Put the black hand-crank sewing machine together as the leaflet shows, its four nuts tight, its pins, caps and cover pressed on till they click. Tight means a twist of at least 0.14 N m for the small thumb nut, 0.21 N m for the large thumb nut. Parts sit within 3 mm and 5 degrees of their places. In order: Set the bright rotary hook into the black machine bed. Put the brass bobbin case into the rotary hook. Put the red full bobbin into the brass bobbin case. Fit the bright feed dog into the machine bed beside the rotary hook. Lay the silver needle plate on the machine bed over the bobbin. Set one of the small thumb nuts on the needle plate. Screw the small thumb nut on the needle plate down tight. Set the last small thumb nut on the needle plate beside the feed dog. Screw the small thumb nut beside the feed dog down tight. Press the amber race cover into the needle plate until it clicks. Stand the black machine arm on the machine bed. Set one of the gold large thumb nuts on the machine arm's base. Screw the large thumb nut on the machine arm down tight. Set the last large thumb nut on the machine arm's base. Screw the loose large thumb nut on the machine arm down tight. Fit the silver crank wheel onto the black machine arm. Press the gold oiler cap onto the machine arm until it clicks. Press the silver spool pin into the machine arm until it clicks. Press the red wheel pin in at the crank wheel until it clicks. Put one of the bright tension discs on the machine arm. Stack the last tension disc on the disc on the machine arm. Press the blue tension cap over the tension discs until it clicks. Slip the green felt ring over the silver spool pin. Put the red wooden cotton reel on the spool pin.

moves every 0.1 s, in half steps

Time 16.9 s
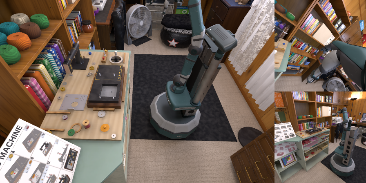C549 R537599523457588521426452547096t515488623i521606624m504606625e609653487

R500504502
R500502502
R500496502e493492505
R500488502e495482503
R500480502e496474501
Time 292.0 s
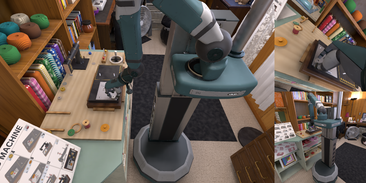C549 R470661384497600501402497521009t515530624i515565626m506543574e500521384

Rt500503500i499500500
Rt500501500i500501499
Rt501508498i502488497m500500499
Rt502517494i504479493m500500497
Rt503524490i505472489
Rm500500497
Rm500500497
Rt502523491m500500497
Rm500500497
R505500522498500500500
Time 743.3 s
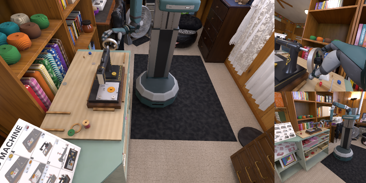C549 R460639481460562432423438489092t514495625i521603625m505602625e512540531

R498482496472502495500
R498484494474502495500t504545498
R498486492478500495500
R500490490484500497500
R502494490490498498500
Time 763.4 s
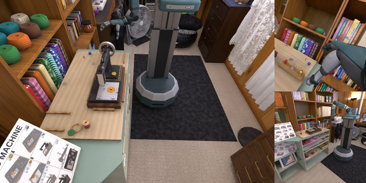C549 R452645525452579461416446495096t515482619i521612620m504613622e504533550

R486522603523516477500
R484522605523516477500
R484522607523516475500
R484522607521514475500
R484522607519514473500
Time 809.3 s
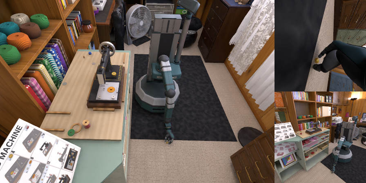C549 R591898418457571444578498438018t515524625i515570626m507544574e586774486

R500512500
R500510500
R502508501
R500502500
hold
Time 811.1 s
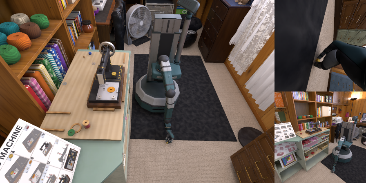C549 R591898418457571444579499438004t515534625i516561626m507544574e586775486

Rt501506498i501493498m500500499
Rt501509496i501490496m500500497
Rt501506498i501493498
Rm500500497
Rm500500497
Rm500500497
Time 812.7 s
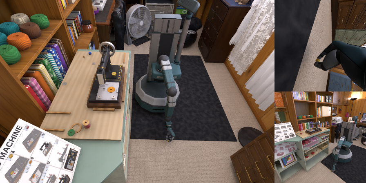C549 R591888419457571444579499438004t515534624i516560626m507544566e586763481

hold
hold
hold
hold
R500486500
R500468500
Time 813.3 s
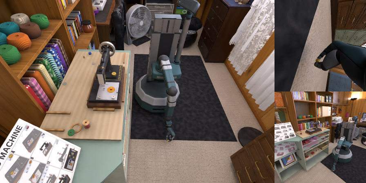C549 R591885419457571444579499438004t515534624i516560626m507544566e586761481

R499448502502502496500
R496434503503506493500
R492424503507512486500t500506499i501493498m500500499
R488426506509518480500t500507498i501492497
R486434507510520478500t500509498i501491497m500501498
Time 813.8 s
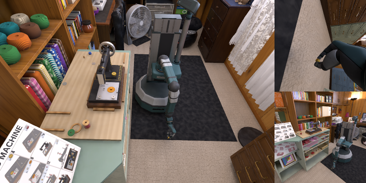C549 R590868420460578452572494431004t515533624i516560625m507544565e586742477

R486442507512520479500t501510497i502490497
R487450505512520479500t501512496i502489496m500500498
R487454505509520480500t501513496i502488496
R486458507509522480500t501509497i501491497m500500499
R486458507509522480500t501505499i501495499
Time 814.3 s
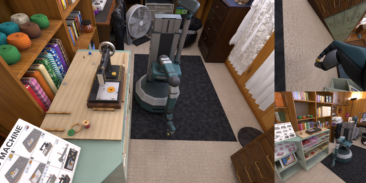C549 R588856422467588465558489419003t514534624i516560625m507545563e583726477

R488460507509522480500m500500501
R488460507509522480500
R488460507509522480500
R488460507509522480500
R486460507509522482500
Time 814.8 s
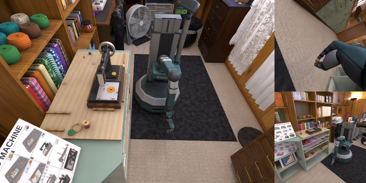C549 R585845425479596479536488408004t515534624i516560626m507545564e580713479

R486460507509522482500
R487460509509524480500
R488460507509524482500
R488458507507524481500
R487458509506524483500
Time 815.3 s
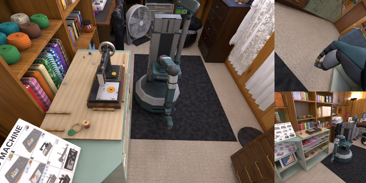C549 R582834427493599489514490402004t515534624i516560626m507545564e577701483

R488456507504524482500
R489454508502524481500
R489454508502524481500
R489452508500524480500
R489450508498524481500
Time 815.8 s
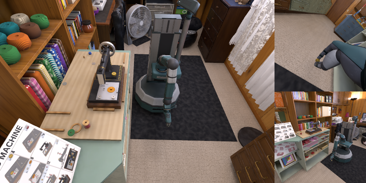C549 R580821430508599490491491401004t515534624i516560626m507545564e575690489

R489450510498524481500
R491450509496522480500
R492448507493522481500
R491446509493522481500
R491446509494522480500
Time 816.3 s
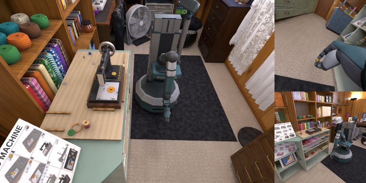C549 R579808432521596483471490405004t515534624i516560626m507545564e573679497

R493448510492522479500
R493448510492522481500
R491448509492522481500
R492446507492520479500
R493448510492520479500
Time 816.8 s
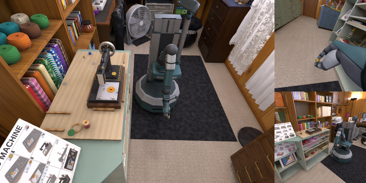C549 R578792434535589470449491414004t515534624i516560626m507545564e572670507

R493448510492520479500
R493448510492520479500
R493446510492520479500
R493446510491520478500
R494450508491518478500
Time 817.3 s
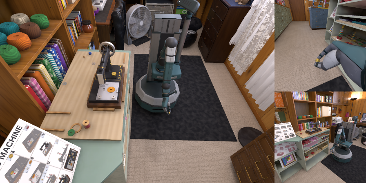C549 R576779436544579458435496424004t515534624i516560626m507545564e572662519

R494456508494516480500
R495462506495514482500
R497470507495510487500
R497480505495506491500
hold
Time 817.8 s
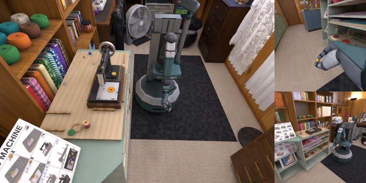C549 R576768437549570448426502433004t515534624i516560626m507545564e572657527

Rt502506498i500494498m500500501
hold
R500502500
hold
R500498500
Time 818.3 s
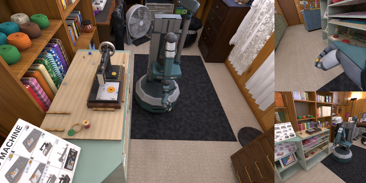C549 R576769437549570448426502433004t516534624i516560625m507545565e572657527

R500490500e499486506
R500482500e500476504
R498476499e499470502
R497470501e500464504
R499460502e501456507
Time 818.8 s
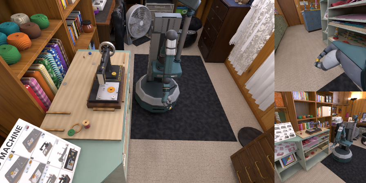C549 R576762437549570448426502433004t516534624i516560625m507545565e572652527

R500454500e502452510
R500448500t500505499e501450516
R498450499e501452516
R497456501e500454509
R500462500e500456504
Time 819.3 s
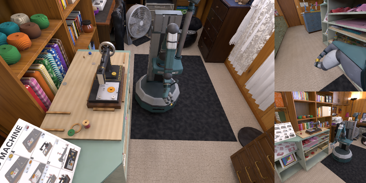C549 R575749437549570448426502433004t515533624i516560625m507545565e572640529

R500462500e500456504
R500462500e500456504
R497460501e500456504
R499458502e501454507
R500458500e500454504
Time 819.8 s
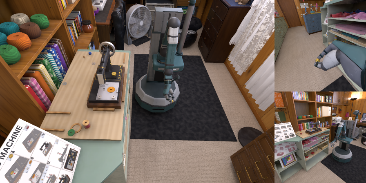C549 R576738437549570448426502433004t515533624i516560625m507545565e572629529

R500458500e500454504
R498460499e500454504
R497458501e501454507
R500458500e499454506
R500460500e500454504
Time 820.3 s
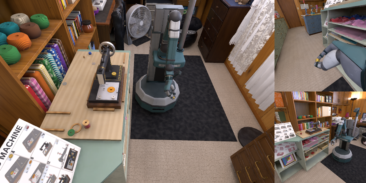C549 R576726437549570448426502433004t515533624i516560625m507545565e572617529

R500458500e499454506
R497458501e499454506
R499458502e501454507
R500460500e500456504
R500460500e501456507
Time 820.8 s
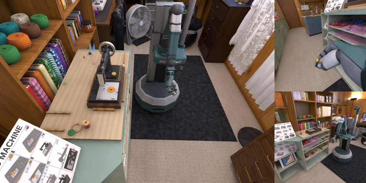C549 R576716437549570448426502433004t515533624i516560625m507545565e572606529

R498460499e500456504
R497460501t499506498e500454504
R497460501e500454504
R500460500e500456504
R500458500e501456507
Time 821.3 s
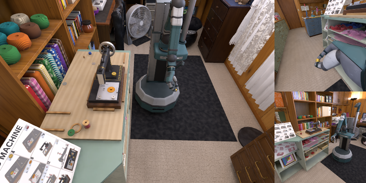C549 R576704437549570448426502433004t514534624i516560625m507545565e572595529

R500460500e500456504
R499460502e500454504
R497460501e500454504
R498458499e499454506
R500458500e499456506
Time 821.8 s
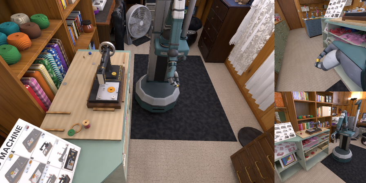C549 R576693437549570448426502433004t514534624i516560625m507545565e572583529

R500462500e501456503
R499470502e500460496
R497480501e500468496
R498488499e500480500
R500494500e500490504
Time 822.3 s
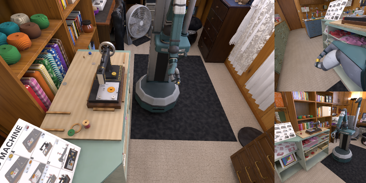C549 R576686437549570448426502433004t514534624i516560625m507545565e572575527

R499498502
hold
hold
Rt502505499
hold
R500498500
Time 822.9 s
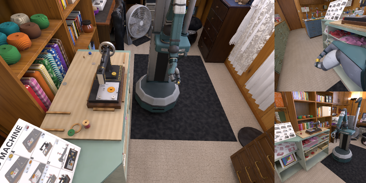C549 R576686437549570448426502433004t515533624i516560625m507545565e572575527

R498492499e501488507
R498484499e500480504
R497476501e500470504
R499470502e500464504
R499460502e501456507
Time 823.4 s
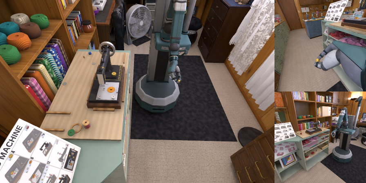C549 R576682437549570448426502433004t515533624i516560625m507545565e572569527

R500454500e500452509
R498448499e501450516
R498450499e501452516
R499456502e500454509
R499458502e499454506
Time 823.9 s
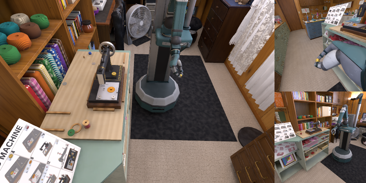C549 R576669437549570448426502433004t515533624i516560625m507545565e572558529

R498458499e499454506
R498458499e501454507
R499460502e500456504
R499460502e500454504
R500458500e501454507
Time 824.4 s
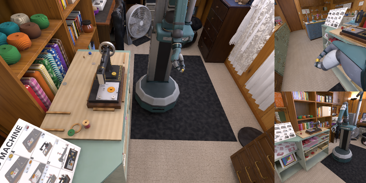C549 R576657437549570448426502433004t515533624i516560625m507545565e572546529

R498458499e501454507
R497460501e500456504
R497462501e501456503
R500458500t500506498e501454507
R500458500e501454507
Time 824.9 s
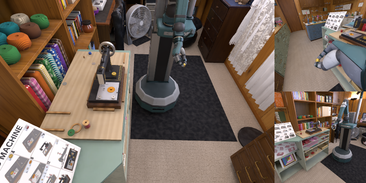C549 R576645437549570448426502433004t515533624i516560625m507545565e572535529

R499460502e500456504
R497460501e499454506
R498460499e499456506
R498460499e500456504
R499460502e500454504
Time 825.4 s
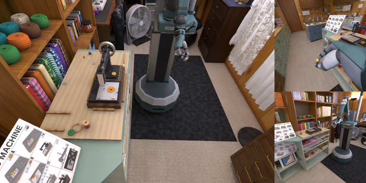C549 R576634437549570448426502433004t515534624i516560625m507545565e572524529

R499458502e499454506
R497458501e501454507
R498458499e501454507
R498460499e500454504
R499460502e500454504
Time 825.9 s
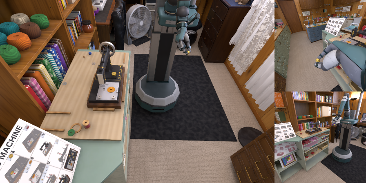C549 R576623437549570448426502433004t514534624i516560625m507545565e572513529

R499458502e500454504
R499456502e501454507
R498458499e500454504
R498460499e500454504
R498462499e500456504
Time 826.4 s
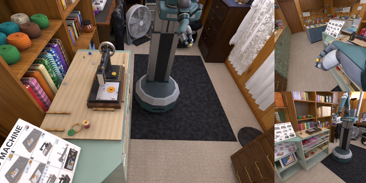C549 R576613437549570448426502433004t514534624i516560625m507545565e572501529

R497466501e499458502
R499472502e500462496
R499482502e499472497
R497492501e499484502
R497498501
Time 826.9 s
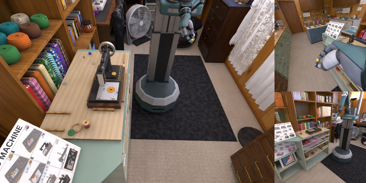C549 R576605437549570448426502433004t514534624i516560625m507545565e572494527

hold
hold
hold
hold
R480504495500504500500
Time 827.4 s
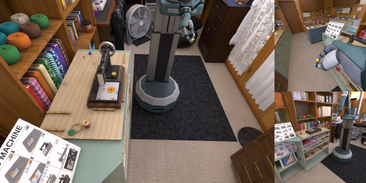C549 R576605437549570448426502433004t514534624i516560625m507545565e572493527

R458504491500510500500
R434506484500514500500
R420508482500516500500
R410510480500518500500
R404510479500520500500t500507499i501493498
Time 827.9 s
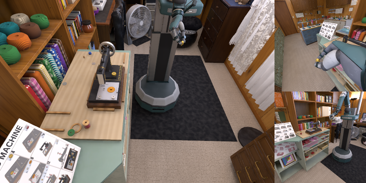C549 R562606433544570444420502441004t514534624i516560625m507545565e567495524

R400510477500520500500t501508498i502491497m500500499
R399510479500518500500t501509498i502490497
R399510479499518502500t502511497i502489497
R401508480499518502500t502512496i502488496m499500499
R401510480500516500500t502513496i502487496
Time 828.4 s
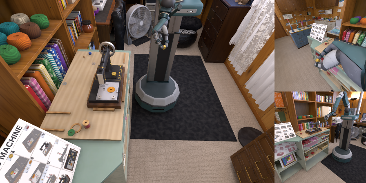C549 R535609426533570437410502456003t514534624i516560625m507545564e558500518

R401510480502516501500
R399510479500516500500
R400510482500516500500
R400510482499514502500
R401510480499514502500
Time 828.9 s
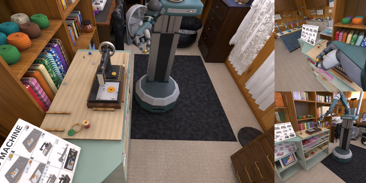C549 R513611420525570434405503467003t514534624i517560626m506545563e549506513

R401508480500514500500
R403508481500512500500
R403510481499512502500
R403510481499512502500
R404508479500510500500
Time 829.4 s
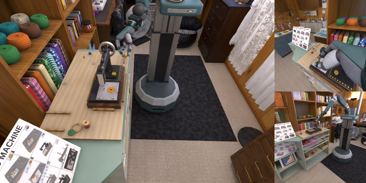C549 R485613413517571431402502479003t514534624i517560626m506545563e538515508

R403508481500510500500
R405510482499510502500
R407512481499510502500
R417512483499508502500
R433514488500506500500
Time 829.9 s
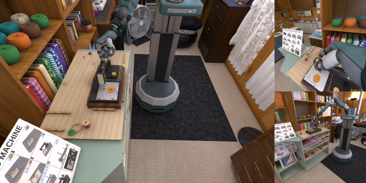C549 R461616407511571430401502487003t514534624i517560626m506545563e528527504

R454516494500504500500
R475518497t503512496
R489512499499502502500t503510497i501489496
Rt503506498i500493497
Rt502505499i500495498
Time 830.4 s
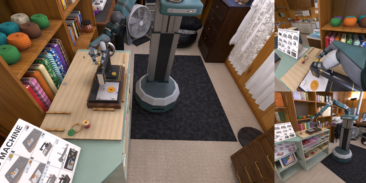C549 R454619406509571430401502490003t516534624i516559625m506545563e525533503

Rm500500501
hold
hold
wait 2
R504498502
hold
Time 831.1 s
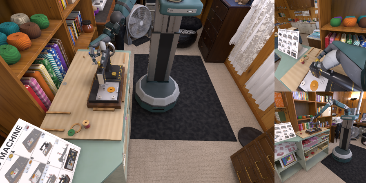C549 R454619406509571430401502490004t516533624i516560625m506545564e525533503

hold
R502502501500500500500
Rt499506498m500500501
hold
hold
hold
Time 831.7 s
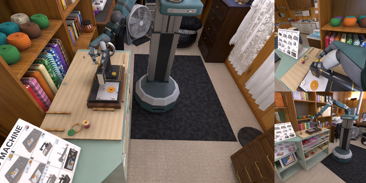C549 R455619406509571430401502490004t515534624i516560625m506545565e525533503

hold
hold
R503502495
R505502489500498500500
R504502486
R504502486502498501500
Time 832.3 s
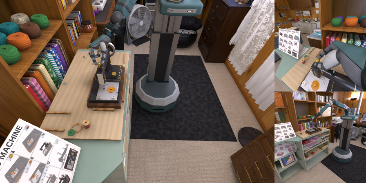C549 R455619404510571430401502489004t515534624i516560625m506545565e525534502

R504504486
R503504488500498500500
R503504493
hold
hold
